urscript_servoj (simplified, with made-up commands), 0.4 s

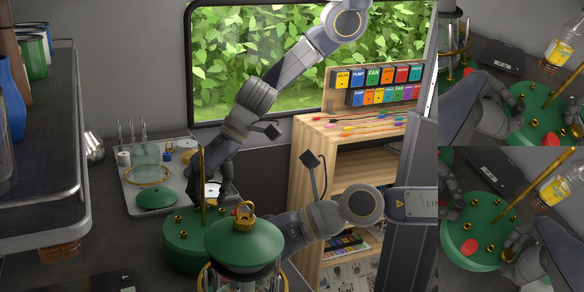R joints 34 46 -77 97 17 -82 52, 522 -99 72, -1 -1 -100, 100 -2 -1, 23, tips 16 29 124, 24 66 125, 7 67 125, -10 43 56, -22 42 50. L joints 53 47 -104 90 8 -21 110, 550 26 64, 22 -80 -55, -97 -26 -1, 9, tips 19 -28 124, 17 -60 124, 6 -44 73, -10 -40 64, -21 -39 58. Torso joints 643. Base. Camera 858 524 503, -45 -80 -40, -87 50 0
right: servoj([0.5948, 0.8029, -1.3484, 1.6991, 0.2960, -1.4318, 0.9033])
right: rq_move(195)
right: set_thumb([0.016, 0.029, 0.124])
right: set_index([0.024, 0.066, 0.125])
right: set_middle([0.007, 0.067, 0.125])
right: set_ring([-0.010, 0.043, 0.056])
right: set_little([-0.022, 0.042, 0.050])
left: servoj([0.9211, 0.8136, -1.8068, 1.5712, 0.1354, -0.3586, 1.9197])
left: rq_move(232)
left: set_thumb([0.019, -0.028, 0.124])
left: set_index([0.017, -0.060, 0.124])
left: set_middle([0.006, -0.044, 0.073])
left: set_ring([-0.010, -0.040, 0.064])
left: set_little([-0.021, -0.039, 0.058])
set_torso([0.643])
set_base([0.000, 0.000, 0.0000])

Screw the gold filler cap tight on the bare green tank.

right: servoj([0.7667, 0.9560, -1.4079, 1.5730, 0.9930, -1.0732, -0.0769])
right: set_index([0.023, 0.064, 0.125])
right: set_middle([0.006, 0.068, 0.125])
right: set_ring([-0.010, 0.043, 0.055])
right: set_little([-0.021, 0.041, 0.051])
left: servoj([0.9017, 0.8148, -1.8122, 1.5471, 0.1438, -0.3681, 1.9181])
left: rq_move(227)
left: set_thumb([0.015, -0.029, 0.124])
left: set_index([0.015, -0.065, 0.125])
left: set_ring([-0.010, -0.041, 0.064])
left: set_little([-0.021, -0.039, 0.057])
set_torso([0.642])
